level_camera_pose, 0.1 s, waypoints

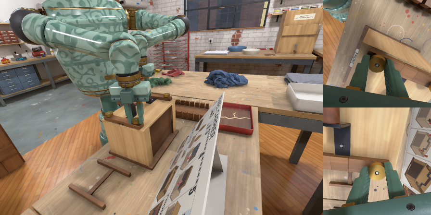R -102 255 424, 0 100 0, 99 0 -13, 25. L -102 254 680, 0 100 -1, 96 0 -27, 25. Base. Camera 457, -3 46 89, 100 7 0
R475564356500600500599500487025 L475563420500600499596500473025 B500500500

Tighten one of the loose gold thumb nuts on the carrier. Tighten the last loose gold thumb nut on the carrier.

R474564356500600500599500486016 L475564420501600499596499471016 B500500499
